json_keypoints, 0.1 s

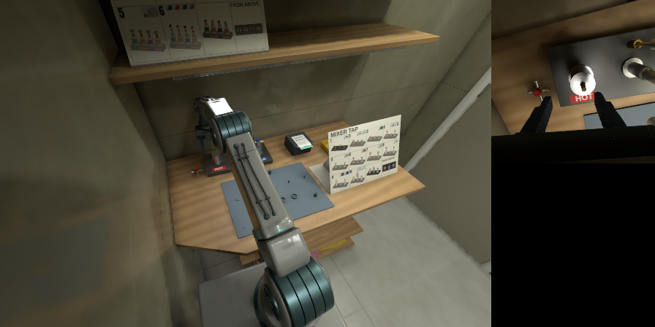R 741 82 144, 0 0 -100, -9 -100 0, 62. Base. Head -17 46. Camera 1 127 772, 67 -20 -72, -29 -96 0
{"arm": {"points": [740.9, 81.7, 264.4, 744.4, 122.6, 144.4, 736.8, 41.3, 144.3]}, "base": [0.0, 0.0, 0.000], "head": [-0.293, 0.802]}

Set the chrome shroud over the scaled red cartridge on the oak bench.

{"arm": {"points": [746.0, 64.3, 253.4, 745.8, 105.0, 133.4, 745.4, 23.4, 133.4]}, "base": [0.0, 0.0, -0.001]}
